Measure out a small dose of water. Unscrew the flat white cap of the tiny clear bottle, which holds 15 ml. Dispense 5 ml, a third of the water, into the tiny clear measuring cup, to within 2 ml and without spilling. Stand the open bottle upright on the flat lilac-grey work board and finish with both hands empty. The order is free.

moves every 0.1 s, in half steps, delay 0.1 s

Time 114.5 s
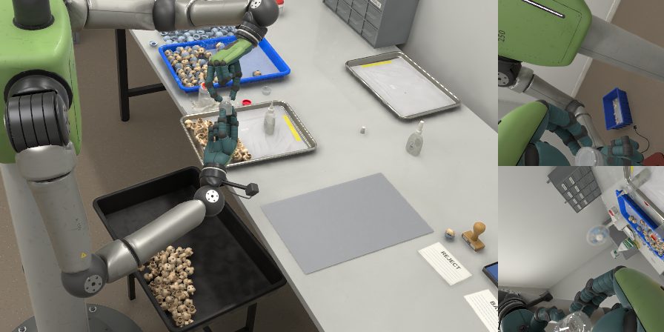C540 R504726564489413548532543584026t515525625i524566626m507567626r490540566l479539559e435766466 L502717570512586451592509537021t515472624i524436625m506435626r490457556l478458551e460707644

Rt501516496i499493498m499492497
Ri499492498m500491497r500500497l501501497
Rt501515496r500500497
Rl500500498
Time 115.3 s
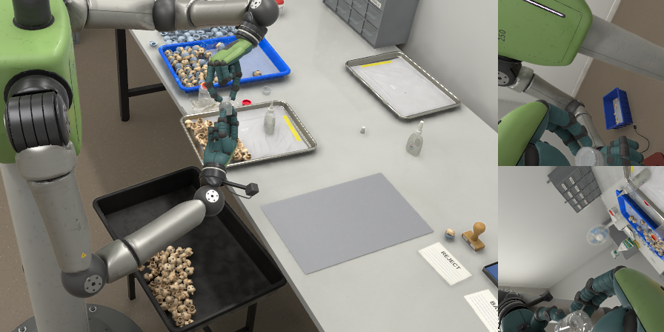C540 R504725564489413549532543584024t515526624i524565625m506566625r490540559l479540553e434766466 L502717569511587451591510540021t515472624i524436625m506435626r490457556l478458551e459708645

R500500500502514493500 L499500501492444530500
R499500501503518492500t500517495r499501498l500501498e478508515 L499500501491428539500
R499500501503520489500t499519495i498491498m500491497e476508518 L499500501489420544500e438524554
R500498500503520489500t499517495i498492497m500492497e471508525 L500500500488418545500e434518555
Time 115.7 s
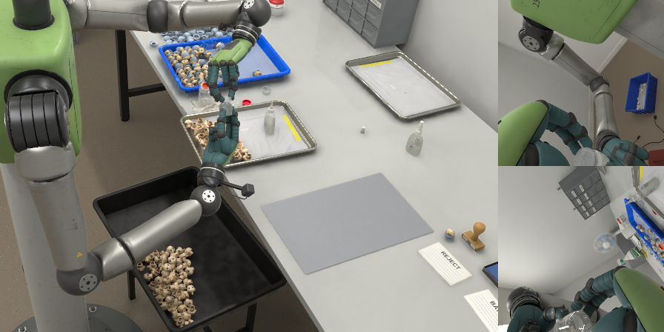C540 R504726564489413549542540581024t517526624i524565625m506565625r490540558l479541552e431767468 L502717570512587452567529568021t514472624i524436625m506435626r490457556l478458551e453712651

R500498500503520489500t499516496i499492498r500502499e470510529 L500500500488418545500e432512554
R499500501503520489500e468508530 L500500500488418545500e431502552
R500498500503520489500e470508532 L500500500488418545500e435488551
R499498501503518489500e471506533 L501498501489420544500e444472548
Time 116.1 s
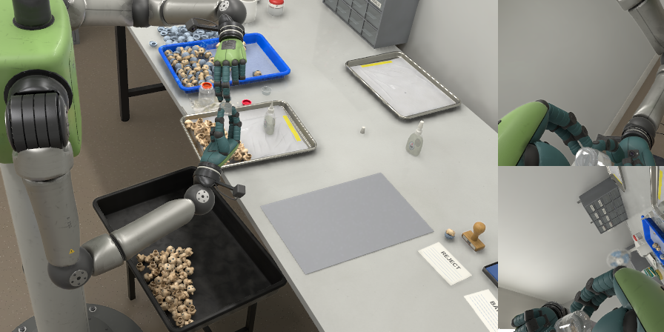C540 R504726564489413549559534574024t516526624i524565625m506566625r490542556l478542551e423770476 L502717570511587452494549587021t514472624i524436625m506435626r490457556l478458551e435713665

R499498501502516490500e474504531 L500498500489430538500e457456542
R500498500500514492500 L500498500489438532500e471452533
R499500499502514493500t501517495 L500498500491442531500
R500500500503514492500t501518495 L500498500492444532500e493464513
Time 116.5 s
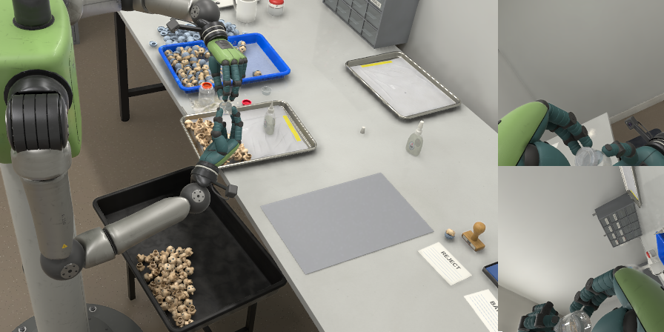C540 R504726564489414549569529566024t515526624i524565625m507566625r490543556l478542551e418770482 L502717570512587451440545566021t515472624i524436625m506435626r490457556l478458551e428704672

R499500501503512492500i498491497 L501500501492444532500e503478506
R499500501502514493500 L503500500492442532500
R500500500503516492500 L501498499492434535500t503479494i498510497m500511496
R500498500503518489500t501516496i499492498e484500527 L503498500491426539500
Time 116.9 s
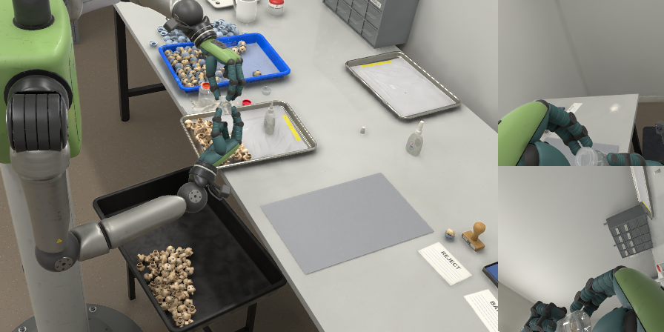C540 R504726564489414549576524560024t516527624i524565625m507566625r490543556l478542551e415770486 L502717570511587451413532538021t515472624i524436625m506435626r490457556l478458551e429701672

R500498500502518490500e490498515 L503498500489422544500
R500500500502518490500e490498515 L503498500489418546500
R499500501503520489500i498492498e490498518 L503498500489416546500
R500500500503520489500e491498517 L503498500491416545500
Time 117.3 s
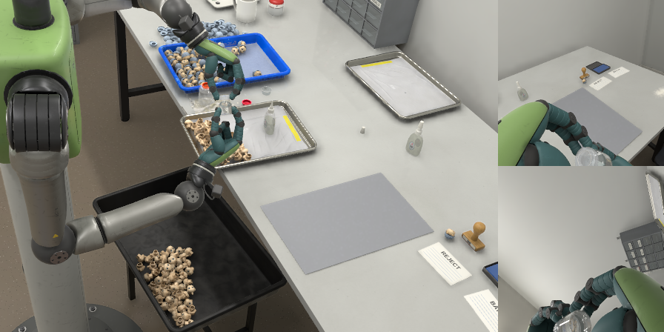C540 R504725564489414549587515548024t516527624i524565625m507566625r490543556l478542551e412770492 L502716570511586450404497474021t515472624i524436625m507435626r490457556l478458551e445701662

R499500499503520489500e491498517 L501498499492418547500e576474435
R499500499503520489500t501518495i498490497m499490497e493498518 L500500500491416548500e565438446
R499500501503520489500t501520494i498489497m499489496e494498517 L500500500491418548500e547402463
R499498501503518489500t501521493e497498517 L501498501491420548500e533388468
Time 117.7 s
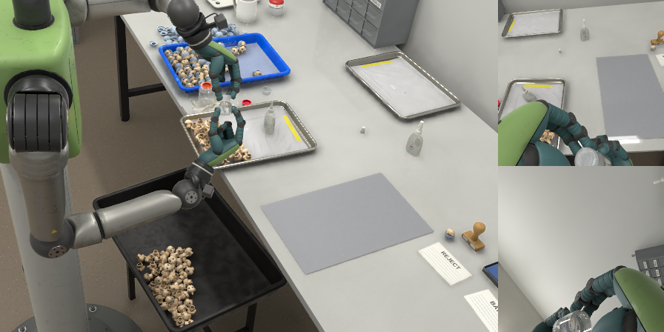C540 R504726564489413549594507534024t516527624i523566625m506566626r490543556l478542551e410770496 L502716570512586450442466426021t515472625i524436625m507435626r490457556l478458551e458689651

R500498500502516490500t500518495i499490497m500490496e497498514 L501498501492430541500e520398475
R500498500502512493500t501516496i500492498m500491497e498498513 L501498501494446531500e509418480
R499500501501506496500t501517496i499491498e498498507 L500494503495470518500t503478493e500444492
Rm500490497 L499492504e496466499
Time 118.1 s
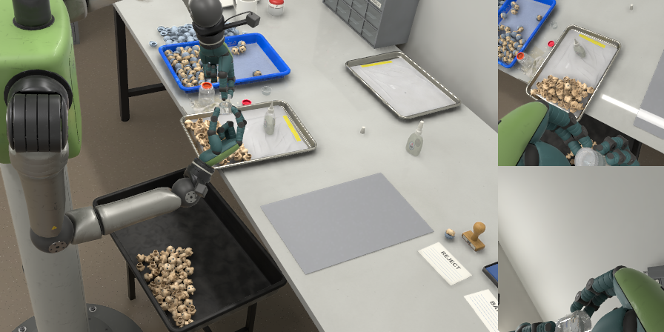C540 R504725564489413548597501523024t516527624i524566625m506566626r490543556l478542551e410769499 L502716570513586451491452413021t515472625i524436625m507435626r490457556l478458551e461671648

Rt501520494i498490497m500489496 L499494504
Rt501517495i499491497m500490496 Lt502484496i499506498m499507498
hold
Rm500490497
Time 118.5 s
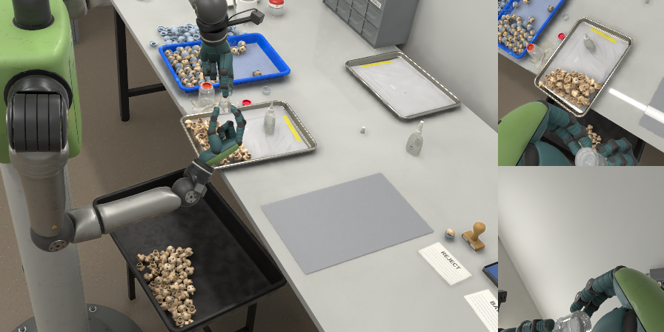C540 R504725564488413548597500523024t515526625i524565625m506566626r490543556l478542551e410769499 L502715571512586451494451413022t516472625i524436625m506435626r490457556l478458551e460670648

Ri499492498 Li499508498m500508497
hold
hold
hold
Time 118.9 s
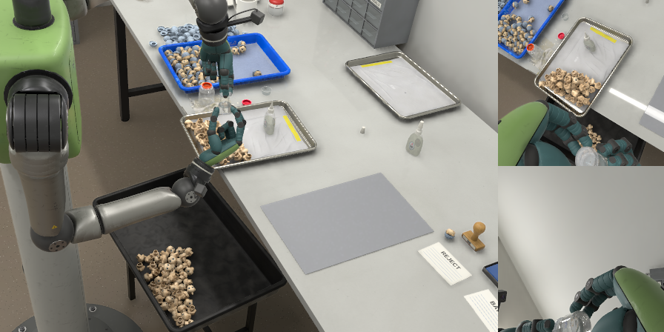C540 R504725564488413548597500523024t515526625i524565625m506566626r490543556l478542551e410769499 L502715571512586451494451413022t516472625i524436625m506435626r490457556l478458551e460670648

hold
hold
hold
hold
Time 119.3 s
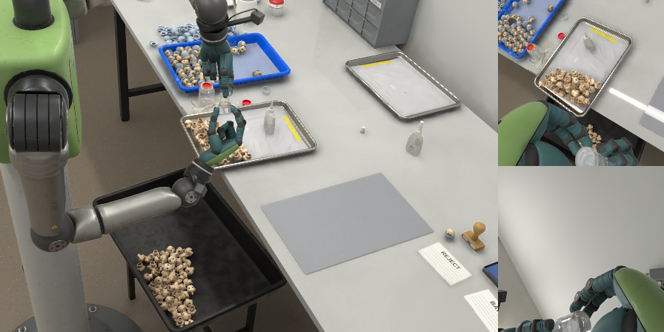C540 R504725564488413548597500523024t515526625i524565625m506566626r490543556l478542551e410769499 L502715571512586451494451413022t516472625i524436625m506435626r490457556l478458551e460670648

hold
hold
hold
hold
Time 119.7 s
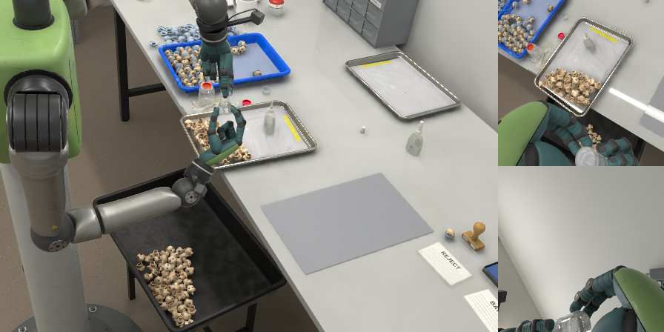C540 R504725564488413548597500523024t515526625i524565625m506566626r490543556l478542551e410769499 L502715571512586451494451413022t516472625i524436625m506435626r490457556l478458551e460670648

L497480511
L495464527t500485495e478466518
L495472561506502497500e458458537
L494492592513504496500e445478555
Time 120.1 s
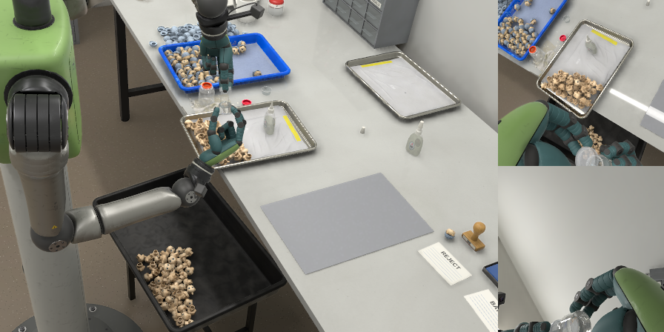C540 R504726564488413548597500523024t515526625i524565625m506566626r490543556l478542551e410769499 L502711573512586451494451413022t516472625i524436625m506435626r490457556l478458551e458667650

R500500500 L494518612516506493500e439506564
L496536615517508492500e438520562
L498544616519508493500t501484496e434524558
L498544616519506493500t501482495i498509497m500510496e432524554
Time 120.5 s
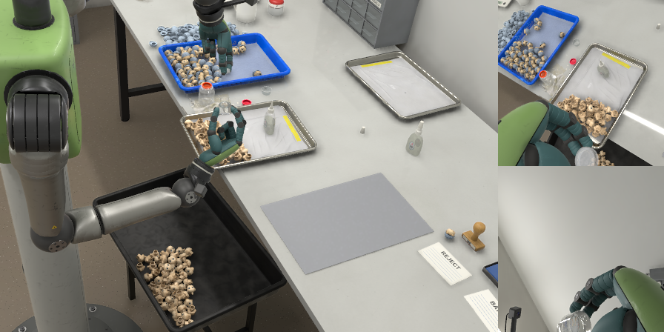C540 R504726564488413549597500523024t515526625i524565625m506566626r490543556l478542551e410769498 L501715599514591461487463408022t516472624i524436625m506435626r490457556l478458551e441667666

L498544613517506492500t501480494i498510497e430526548
L496544615519508490500t502478494m499511496e427526545
L496544612520508492500t502478493e429526538
L496544615520506492500e427534534
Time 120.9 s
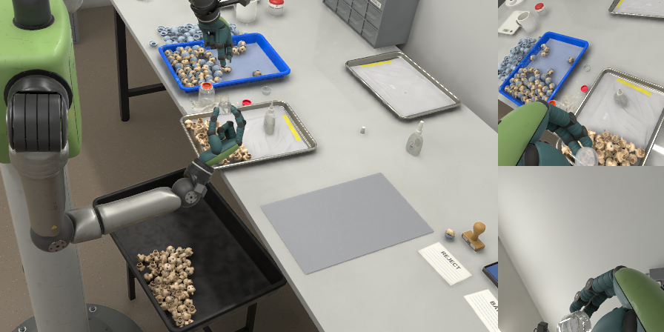C540 R504726564488413549597500523024t515526625i524565625m506566626r490543556l478542551e410769498 L501724621518594471480474405021t516472624i524436625m506435626r490457556l478458551e429671674

L496544615517506492500
L499548612519508493500
L502560606518512496500
L507574596516516499500
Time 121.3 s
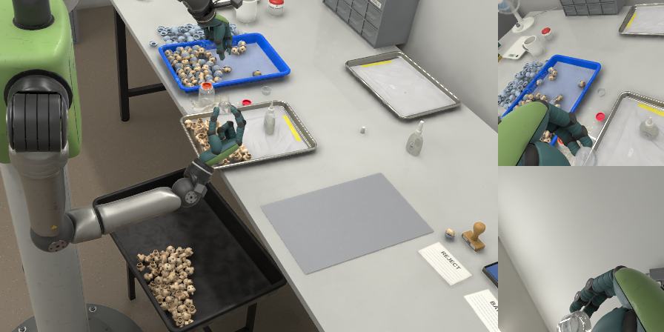C540 R504726564488413549597500523024t515526625i524565625m506566626r490543556l478542551e410769498 L500735649521596484473491404021t516471624i524436625m505435626r490457556l478458551e411680681

L511588581513520504500
L516598571513524510500e500518500
L518604565511526512500e514518497
L520606564511526512500e523522495
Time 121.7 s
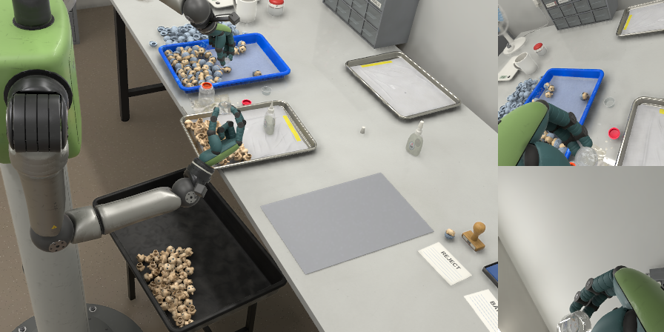C540 R504726564488413548597500523024t515526625i524565625m506566626r490543556l478542551e410769499 L503755667514599491458498409021t516471624i524436625m505435626r490457556l478458551e409685681

L520608561511526512500e531526492
L520608558511526512500t501479493i498511496
L517608553508524511500
L516610546508520509500
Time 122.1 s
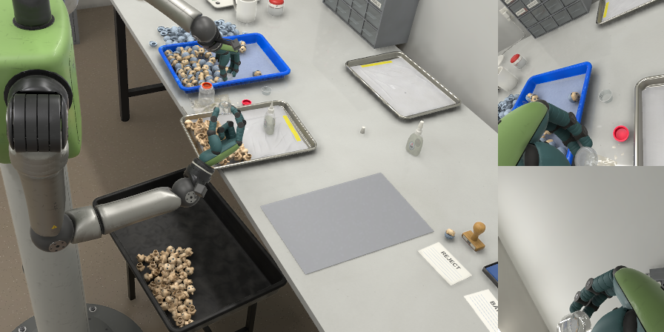C540 R504726564489413548597500523024t515526625i524565625m506566626r490543556l478542551e410769499 L506778681504600497441500419021t516471624i524436625m505435626r490457556l478458551e416691679

L512600527504512504500
L505586509501504501500e539538480
L503560500
L503538497501500499500
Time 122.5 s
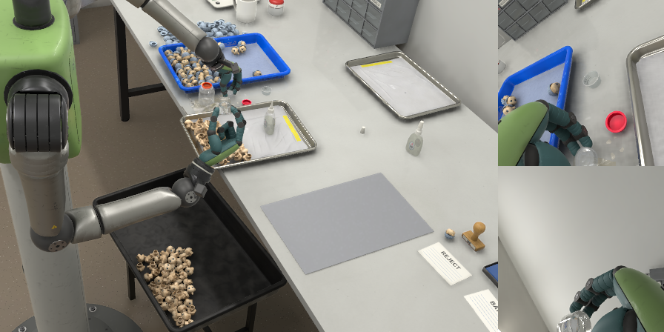C540 R504726564489413548597500523024t515526625i524565625m506566626r490543556l478542551e410769499 L507799686500600499435499424021t515471624i524436625m505435626r490457556l478458551e424699675

L501516499t501482495i498509498m501510497
Lt500485496i498507498m501507497
L501506499t501483495i498508498m501509497
Lt501481494i499509497
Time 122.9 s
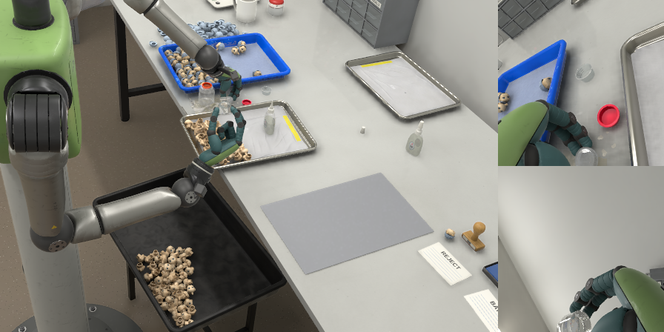C540 R504725564488413548597500523024t515526625i524565625m506566626r490543556l478542551e410769499 L508801686500600500435500424021t515472624i524436625m506435626r490457556l478458551e424700675

Lt502478493i499510497m500511496
hold
hold
hold
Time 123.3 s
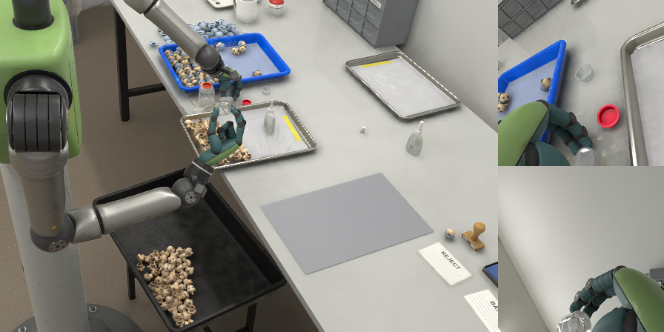C540 R504725564488413548597500523024t515526625i524565625m506566626r490543556l478542551e410769499 L508801686500600500435500424021t515472624i524437625m507435626r490457556l478458551e424700675

L500502497t501488497i499505498m500506498
L500498497t500499500i500501500m500501500
L501496499t500501500i500499500m500499500
L501492499t500501500i500498500m500499500
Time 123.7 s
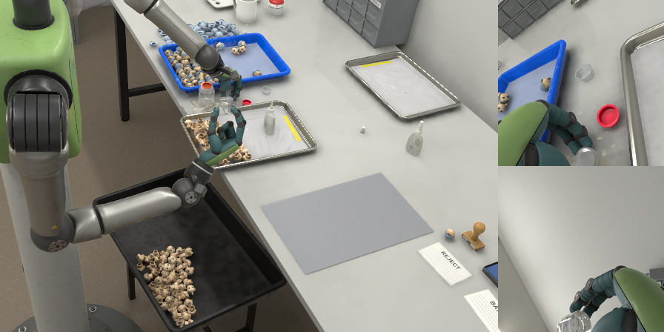C540 R504726564488413548597500523024t515526625i524565625m506566626r490543556l478542551e410769499 L508801686500600500435500424023t515474625i524436625m507435626r490457556l478458551e424700675

L500470500t500501500i500498500m500498500
L504446501t500502500i500497500m500497500
L522436512497500497500t500508499i500492500m500491499r500502502l500501502
L545440524494498494500t500509499i499490500m500490499r500502506l500502505e511474500
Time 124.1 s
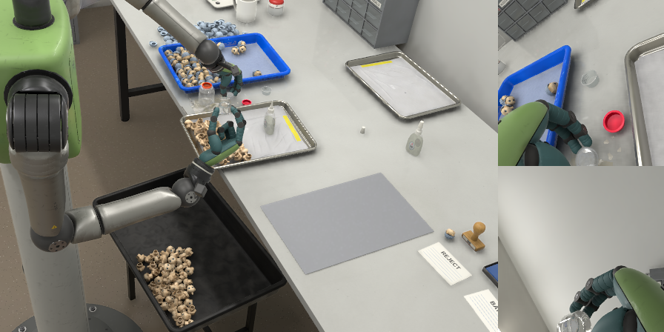C540 R504725564488413548597500523024t515526625i524565625m506566626r490543556l478542551e410769499 L509793686501600500435500424028t515475625i524433625m507432626r490457556l478458551e421696677

L569468537492498491500t500506499m500493499r500500505l500501504e537492487
L584496544489498488500t500503500r500501503l500501502e560516470
L588514546490496487500r500500502l500500502e569532459
L587514544490496487500r500500502e572540451
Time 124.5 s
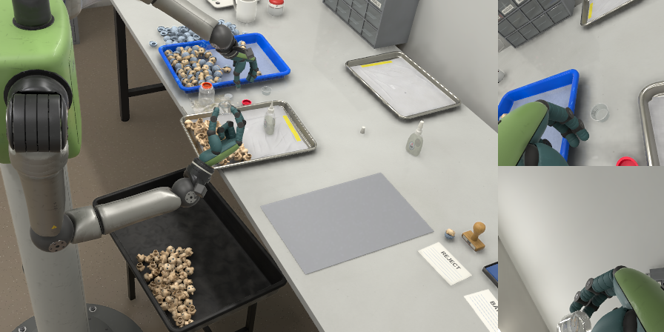C540 R504726564489413548597500523024t515526625i524565625m506566626r490543556l478542551e410769499 L524788694508599493436499423045t514483624i524424625m507423625r490459561l478460555e433698671

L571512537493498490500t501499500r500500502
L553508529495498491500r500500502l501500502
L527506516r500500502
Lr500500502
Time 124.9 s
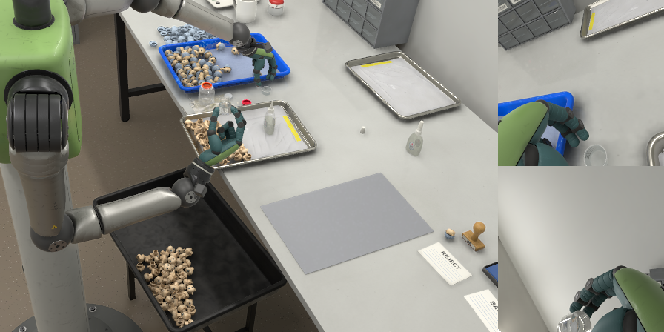C540 R504726564489413548597500523024t515526625i524565625m506566626r490543556l478542551e410769499 L539790701515598487437499422044t515483624i524424625m507423625r490459564l478460558e444706662

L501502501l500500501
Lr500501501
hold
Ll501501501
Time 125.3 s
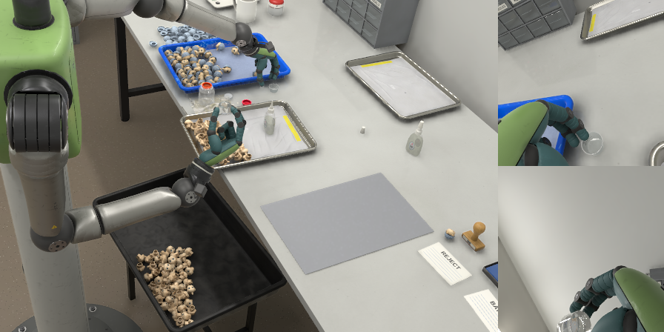C540 R504726564488413548597500523024t515526625i524565625m506566626r490543556l478542551e410769499 L539790702515598488437500422044t515483624i524424625m507423625r490460566l478460559e444706661

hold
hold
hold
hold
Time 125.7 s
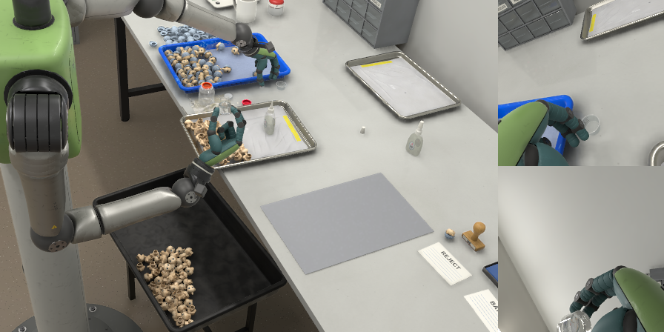C540 R504726564488413548597500523024t515526625i524565625m506566626r490543556l478542551e410769499 L539790702515598488437500422044t515483624i524424625m507423625r490460566l479461560e444706661

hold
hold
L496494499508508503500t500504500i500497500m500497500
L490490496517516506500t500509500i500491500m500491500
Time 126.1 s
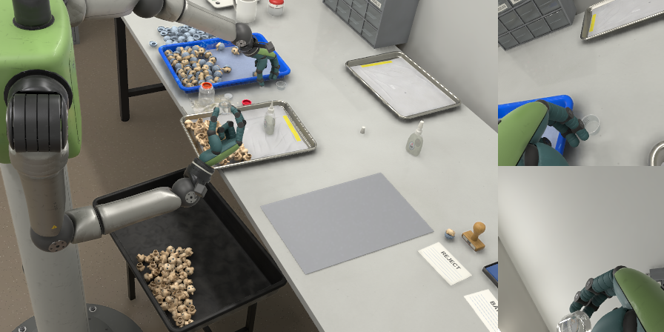C540 R504726564488413548597500523024t515526625i524565625m506566626r490543556l478542551e410769499 L539790702515598488437500422044t515483624i524424625m507423625r490460566l479461560e444706661

L487484493524522508500t500513500i500488500m500488500
L485482493529528510500
L483480491532532513500i500495500
L483480491534532515500
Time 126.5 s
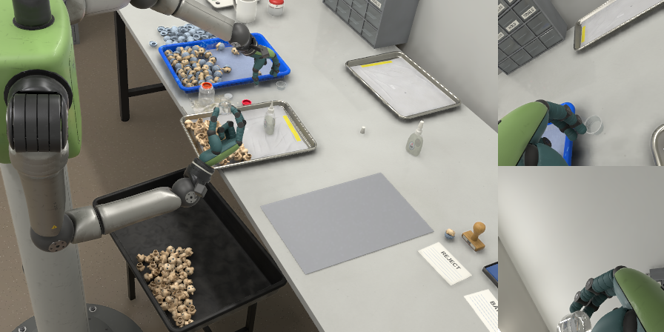C540 R504726564488413548597500523024t515526625i524565625m506566626r490543556l478542551e410769499 L536786701507600506423509436068t515495624i524412625m507412625r490460566l479461560e439699667

L483480491534532515500e483470517
L480482491532532513500e483472517
L482482493529530510500e481476515
L486486494525526509500
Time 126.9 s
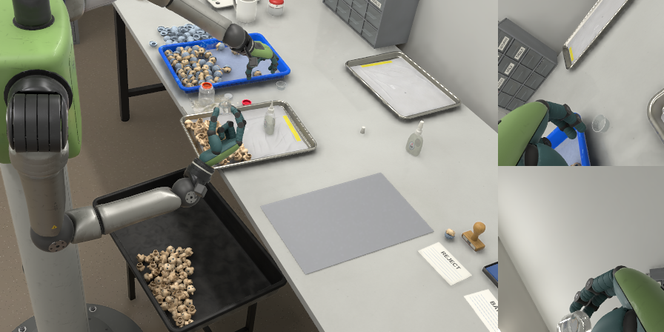C540 R504726564488413548597500523024t515526625i524565625m506566626r490543556l478542551e410769499 L532782700502596527411514457070t515496624i524411625m507411625r490460566l479461560e436695670

L492492497517516506500
hold
hold
hold
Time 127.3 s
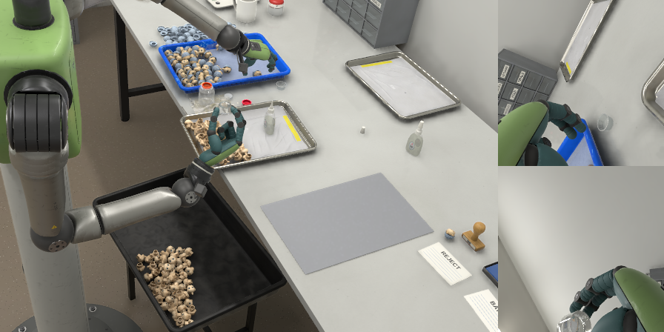C540 R504726564488413548597500523024t515526625i524565625m506566626r490543556l478542551e410769499 L530780700502592540406515470070t515496624i524411625m507411625r490460566l479461560e434692671

hold
hold
Lt513495501i501492499m500497501r500500501
Lt542470496i501480496m499486500r500501512l499499503
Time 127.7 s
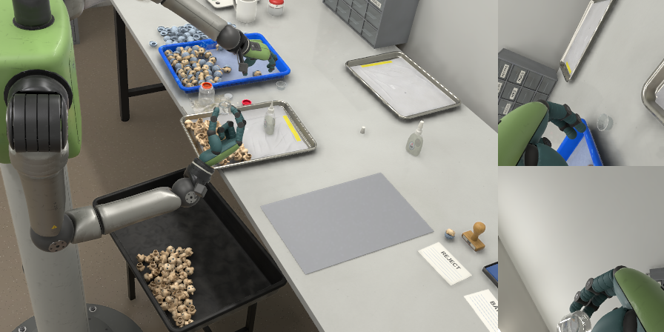C540 R504726564488413548597500523024t515526625i524565625m506566626r490543556l478542551e410769499 L530780700502592539406515470070t515496624i524411625m507411625r490460566l479461560e434692671

Lt555444480i502459483m499464497r497478545l497494526
Lt541425461i502459477m498447483r492428550l489463544
Lt500424453i501471481m498456481r492397518l478428528
Lt485449465i501488491m499473481r495415487l481426502
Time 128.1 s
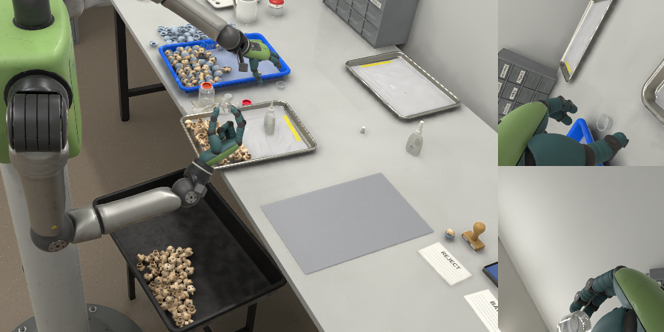C540 R504726564488413548597500523024t515526625i524565625m506566626r490543556l478542551e410769499 L530780700502592539406515470051t575433599i526368607m505366618r485420620l470446598e434693671

Lt482475483i501493494m499488489l495449482
Lt491494498i501495495m500494494
Lt496499501m500506505r500497497l502494494
Ll501498498
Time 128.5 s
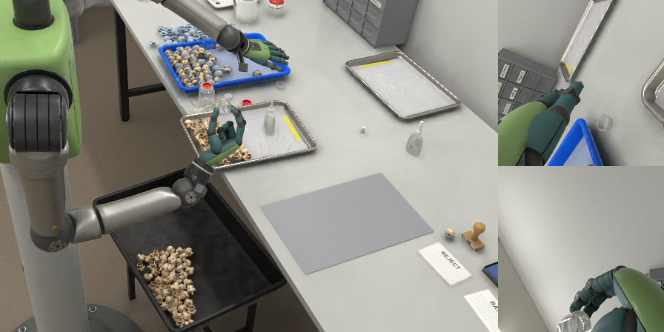C540 R504726564488413548597500523024t515526625i524565625m506566626r490543556l478542551e410769499 L530780700502592539406515470029t557396574i527358598m504347602r482356598l460379587e434693671

Lm500508507
Lm500508507
Lm500508506
Lm500508506
